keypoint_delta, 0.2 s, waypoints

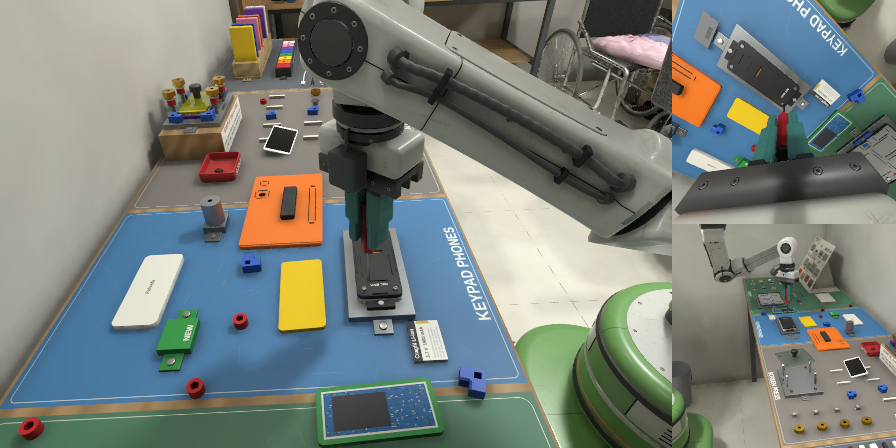R 25 286 360, 0 100 0, 77 0 -64, 15. Base. Camera 1208, -3 61 79, 100 4 0

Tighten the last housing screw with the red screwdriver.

R496499500508501480494501518 B500500500
